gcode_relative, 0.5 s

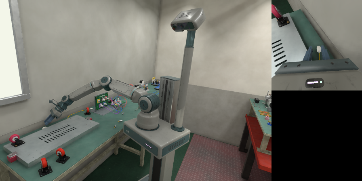R 562 -582 51, 72 -7 -69, -9 -100 1, 30. Base. Camera 768 678 658, -63 -73 -28, -77 64 6

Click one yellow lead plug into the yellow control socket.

G91 G1 X5.7 Y-6.4 Z-28.1 A0.0 B0.0 C-0.8 S26.7
